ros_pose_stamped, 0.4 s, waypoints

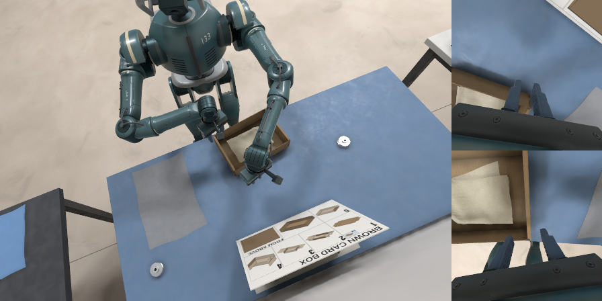R 379 -2 906, 0 0 -100, 40 -91 0, 50. L 610 98 910, 0 -1 -100, 40 -92 1, 22. Base. Camera 876 11 1776, -43 1 -90, 25 96 -11
right_pose: {position: {x: 0.3793, y: -0.0021, z: 0.9062}, orientation: {x: 0.978, y: 0.207, z: 0.000, w: 0.000}}
right_gripper: {position: 0.0502}
left_pose: {position: {x: 0.6096, y: 0.0977, z: 0.9103}, orientation: {x: 0.979, y: 0.206, z: 0.000, w: 0.006}}
left_gripper: {position: 0.0217}
base: {forward: 0.0000, left: 0.0000, turn_left: 0.000}

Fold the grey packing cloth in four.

right_pose: {position: {x: 0.3790, y: -0.0023, z: 0.9064}, orientation: {x: 0.978, y: 0.207, z: 0.000, w: 0.000}}
left_pose: {position: {x: 0.6097, y: 0.0972, z: 0.9104}, orientation: {x: 0.979, y: 0.206, z: 0.001, w: 0.006}}
base: {forward: 0.0262, left: -0.0661, turn_left: -0.111}
